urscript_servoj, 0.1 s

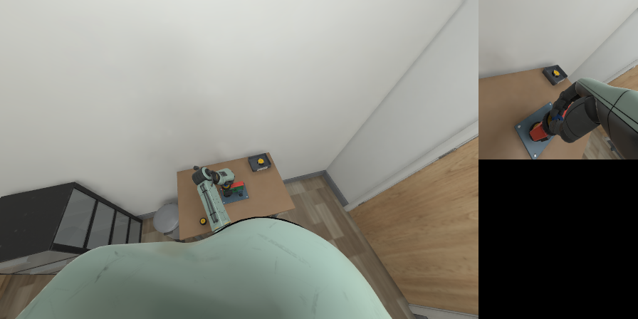R joints -52 7 95 -35 -92 73, 460 304 170, -2 1 -100, 90 -43 -2, 12, tips 21 41 148, 32 65 148, 14 78 151, -14 52 67. Torso joints 803. Base. Head 26 54. Camera 96 33 1024, 53 26 -81, 44 -90 0
servoj([-0.9054, 0.1216, 1.6562, -0.6088, -1.6112, 1.2792])
rq_move(228)
set_thumb([0.021, 0.041, 0.148])
set_index([0.032, 0.065, 0.148])
set_middle([0.014, 0.078, 0.151])
set_ring([-0.014, 0.052, 0.067])
set_torso([0.803])
set_base([0.000, 0.000, 0.0000])
set_head([0.4524, 0.9427])

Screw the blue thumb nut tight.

servoj([-0.9027, 0.1186, 1.6638, -0.6061, -1.6155, 1.2785])
rq_move(255)
set_thumb([0.029, 0.079, 0.129])
set_index([0.028, 0.054, 0.143])
set_middle([0.006, 0.050, 0.137])
set_ring([-0.014, 0.051, 0.066])
set_base([0.000, 0.000, 0.0005])
set_head([0.4513, 0.9425])
